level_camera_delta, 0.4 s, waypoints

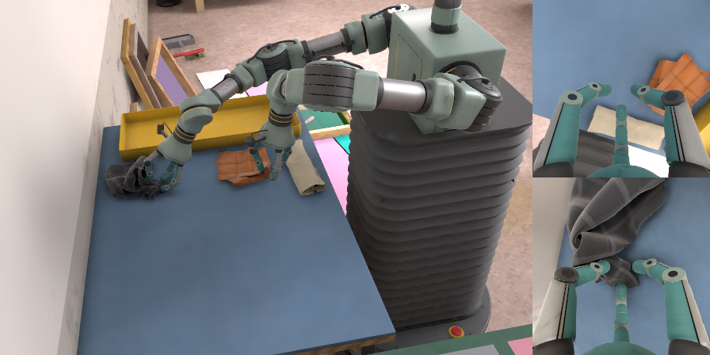R -352 938 1189, -54 83 -16, 82 56 15, 38, tips 0 -27 146, 23 14 146, -23 14 146. L -36 865 1123, -21 98 -4, -92 -18 33, 33, tips 0 24 147, 21 -13 147, -21 -12 146. Base. Camera 961, -3 62 78, 100 5 0

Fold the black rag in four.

R502503499500500500487t500509500i495497500m506497500 L500500500500500500499t500501500i500500500m500500500 B500500500
